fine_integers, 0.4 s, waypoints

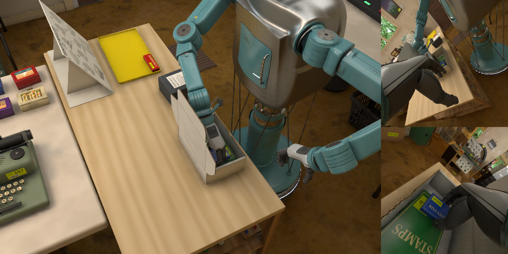R 412 211 796, 0 1 -100, 3 100 1, 51, tips 15 13 124, 21 79 125, 4 79 125. L 293 470 958, 0 0 -100, -18 98 0, 70, tips 15 -4 125, 22 -89 125, 4 -89 125. Base. Camera 854 893 1899, -29 -58 -76, -89 45 -1
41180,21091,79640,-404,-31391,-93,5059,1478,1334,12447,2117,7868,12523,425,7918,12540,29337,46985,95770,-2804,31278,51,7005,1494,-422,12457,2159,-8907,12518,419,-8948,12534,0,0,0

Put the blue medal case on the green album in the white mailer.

41146,21051,79165,-271,-31413,-118,3597,1574,2934,12246,2017,6866,12422,425,7317,12438,29333,46971,95777,-2804,31278,47,6994,1484,-452,12458,2079,-8900,12523,413,-8920,12538,-4,11,0
